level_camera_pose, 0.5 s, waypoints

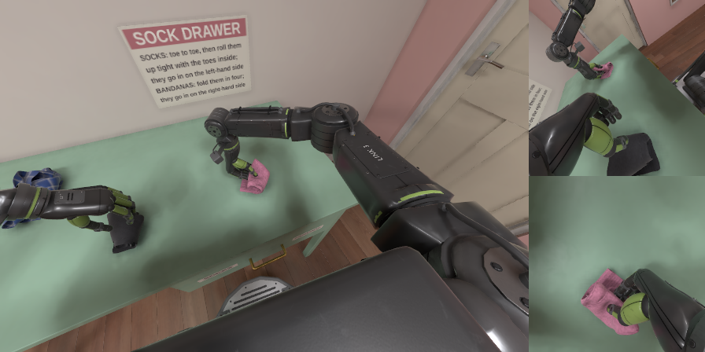R -42 500 393, 76 64 -5, -64 77 4, 6, tips 18 36 124, 19 59 126, 4 56 125, -13 52 122, -28 52 109. L -368 425 179, 0 100 1, -87 1 -49, 31, tips 15 -24 124, 21 -70 125, 4 -70 125, -12 -70 122, -28 -73 109. Base. Head -18 52. Camera 721, 0 79 61, 100 0 0
R490625348576564495436577504006t500500500i500500500m500500500r500500500l500500500 L408606295500600501413501451031t500500500i500500500m500500500r500500500l500500500 B500500500 E500500

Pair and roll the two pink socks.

R488625348553585497415553505017t496493500i502504499m500508500r500511499l500513500 L408606295500600501413501451032
